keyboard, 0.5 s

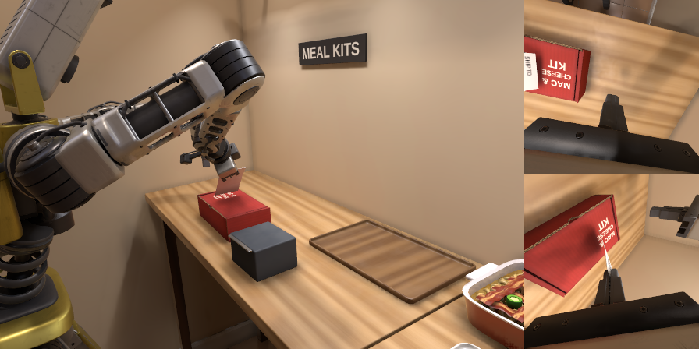R -105 280 1019, 15 61 78, -33 -71 62, 0. L -210 304 1225, 0 100 0, -47 1 88, 0. Base. Camera 1311, -2 28 96, 100 7 0

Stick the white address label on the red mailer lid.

R> d11 f39 s23 L> d22 f6 s40
